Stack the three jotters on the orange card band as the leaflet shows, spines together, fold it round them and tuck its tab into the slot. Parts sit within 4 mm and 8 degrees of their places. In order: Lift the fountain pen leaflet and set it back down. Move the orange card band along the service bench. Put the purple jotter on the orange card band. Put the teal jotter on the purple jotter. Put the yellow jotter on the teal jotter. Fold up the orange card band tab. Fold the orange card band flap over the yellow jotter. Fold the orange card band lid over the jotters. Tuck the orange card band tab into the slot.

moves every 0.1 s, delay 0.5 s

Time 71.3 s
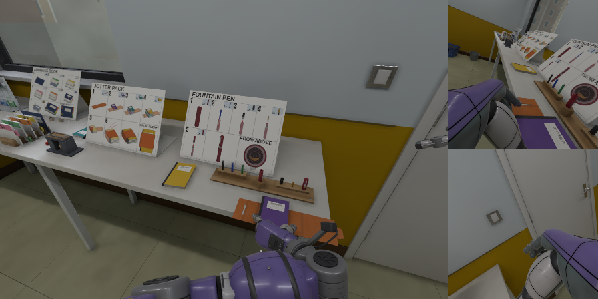C533 R604547336464557574590500544096t515488623i521605624m504606626r487607622e623539220 L535619347526557578594502466070t515512623i515399625m506456574r490460566e475597284 E519533

L475449511502516498500e461483517
L474449511502516498500e461480516
L475450511501515498500e462478514
L476450510501515498500e464475513
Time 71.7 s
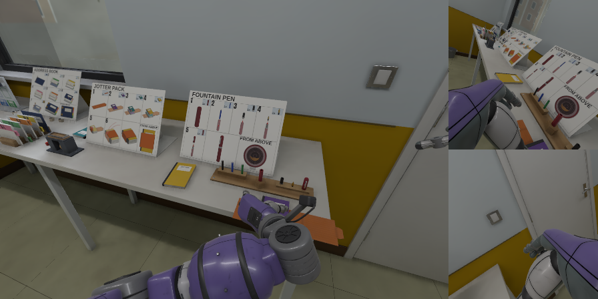C533 R604547336464557574590500544096t515488623i521605624m504606626r487607622e623539220 L526600350543554572586501449070t515512623i515399625m506456574r490460566e459598288 E519533

L476449510501516498500e464473511
L476452510502515498500e465473508
L477453510502515498500
L482463507501512498500
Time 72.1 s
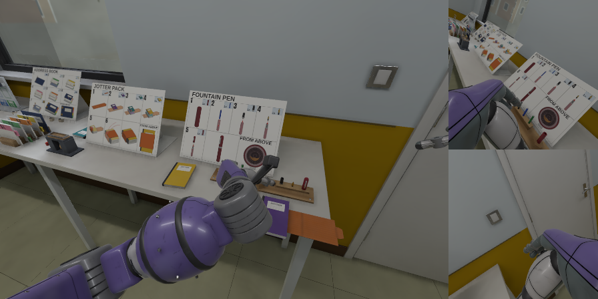C533 R604547336464557574590500544096t515488623i521605624m504606626r488607622e623539220 L517579354560551562572500431070t515512623i515399625m506456574r490460566e442591295 E519533

L487472505500508499500
L493486503500504499500
hold
hold
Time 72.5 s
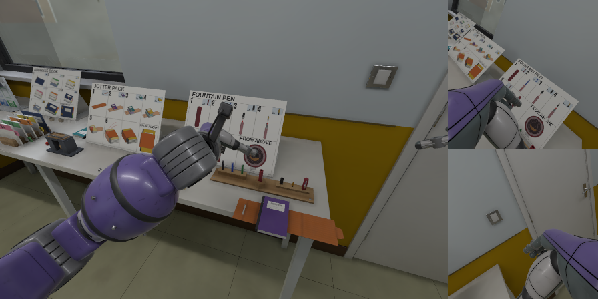C533 R604547336464557574590500544096t515488623i521605624m504606626r487607622e623539220 L508558357573549548556500417070t515512623i515399625m506456574r490460566e428580300 E519533

hold
hold
hold
hold
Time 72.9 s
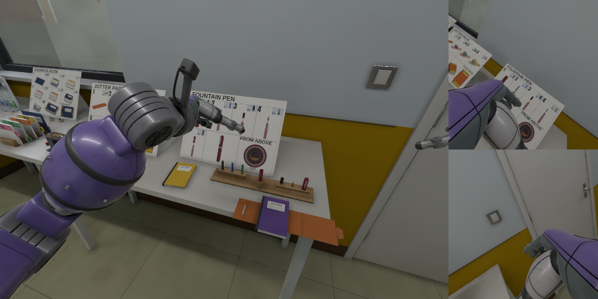C533 R604547336464557574590500544096t515488623i521605624m504606626r488607622e623539220 L502546359579547539545499410070t515512623i515399625m506456574r490460566e421574301 E519533

L501501501
hold
hold
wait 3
B501501500
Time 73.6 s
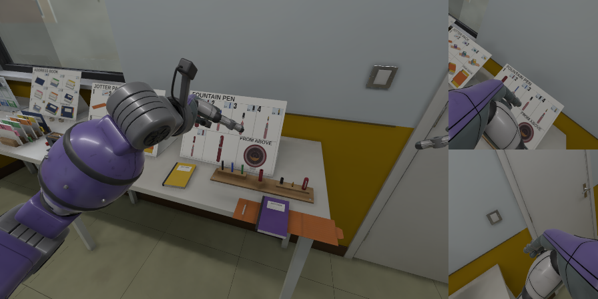C533 R604547336464557574590500544096t515488623i521605624m504606626r488607622e623539220 L502546359579547539544499410070t515512623i515398625m506456574r490460566e421574301 E519533

B502503500
B502505500
B503506500
L499500500 B504508500
B505510500
B506512500
B507513500
